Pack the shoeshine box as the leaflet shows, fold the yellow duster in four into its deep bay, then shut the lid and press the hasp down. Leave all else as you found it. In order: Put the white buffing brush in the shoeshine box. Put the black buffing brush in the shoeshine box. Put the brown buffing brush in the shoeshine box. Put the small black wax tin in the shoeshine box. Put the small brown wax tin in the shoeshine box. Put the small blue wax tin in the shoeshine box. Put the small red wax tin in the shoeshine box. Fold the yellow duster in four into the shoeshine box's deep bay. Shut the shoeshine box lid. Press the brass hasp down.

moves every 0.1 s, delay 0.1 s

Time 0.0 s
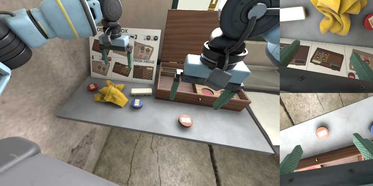C546 R540558298500600500404500528110e606516259 L476566361500600501404500528110e417522312 E517546

hold
L504499503
L509498509
L518495517502501502500
L526491524504503503500
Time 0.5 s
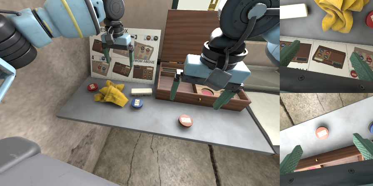C546 R540558298500600500404500528110e606516259 L478566364500600501404500528110e420522312 E517546

L528485517505504504500
L525479501505504504500
L519476483501501501500
L514478468496497497500e494487496
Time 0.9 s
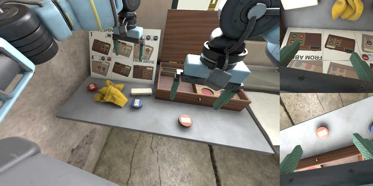C546 R540558298500600500404500528110e605516259 L489559369495600507406493533110e436518313 E517546

L510484468494496496500e489490496
L510489477496497497500
L508494487498498498500
L503497495
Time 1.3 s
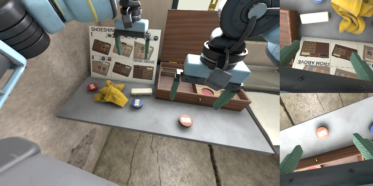C546 R540558298500600500404500528110e606516259 L494552357499600501404499529110e434514312 E517546

hold
hold
hold
B505498504
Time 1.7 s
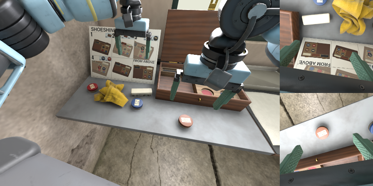C546 R540558298500600500404500528110e606516259 L495551356500600500404500528110e434514312 E517546

B517494513
B531489524
L502503504499500500500 B541485532
B543485533
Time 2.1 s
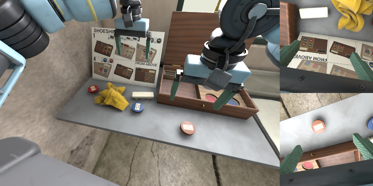C546 R540558298500600501404500528110e605516256 L495551356500600501404500528110e434514311 E517546

B535487527
B521492517
hold
hold
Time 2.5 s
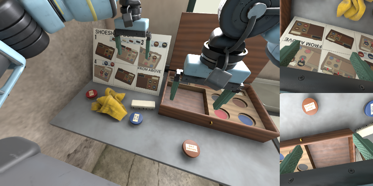C546 R540558298500600500404500528110e605515258 L495552355500600500404500528110e433514311 E517546

hold
hold
hold
hold
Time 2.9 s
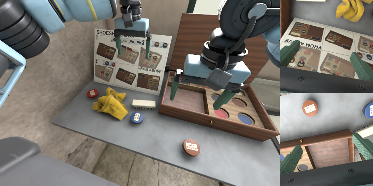C546 R540558298500600500404500528110e606516259 L495551356500600500404500528110e434514312 E517546

hold
R495503500500503500460 L500497500500497500500
R489506501500507500460 L500494500500493500500
R484508502500512500460 L500491500500489500500
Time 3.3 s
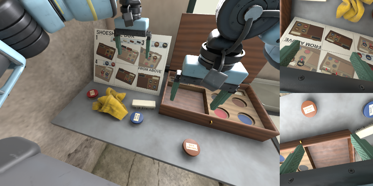C546 R538559298500600500405500531095e605516260 L495550356500600500403500525110e434514312 E517546

R481509503500516500473 L500490500500485500500
R481510504500518500500 L500489500500483500500
R482510505500519500500 L500489500500482500500
R482509507501519500500 L500489500500482500500
